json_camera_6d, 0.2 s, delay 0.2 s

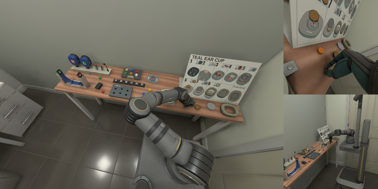R 321 82 788, 0 56 83, 100 -6 4, 2, tips 13 27 105, 14 46 106, 5 37 60. Base. Camera 1476, 0 -55 -83
{"arm": {"position": [0.321, 0.082, 0.788], "rotation": [-0.071, -0.828, 0.556, 0.997, -0.057, 0.042], "gripper": 0.002, "thumb": [0.013, 0.027, 0.105], "index": [0.014, 0.046, 0.106], "middle": [0.005, 0.037, 0.060]}, "base": [0.000, 0.000, 0.000]}

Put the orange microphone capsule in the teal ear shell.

{"arm": {"position": [0.302, 0.053, 0.758], "rotation": [-0.045, -0.831, 0.555, 0.999, -0.036, 0.026], "gripper": 0.000, "thumb": [0.014, 0.034, 0.103], "index": [0.015, 0.039, 0.104], "middle": [0.005, 0.037, 0.057]}, "base": [0.000, 0.000, 0.000]}
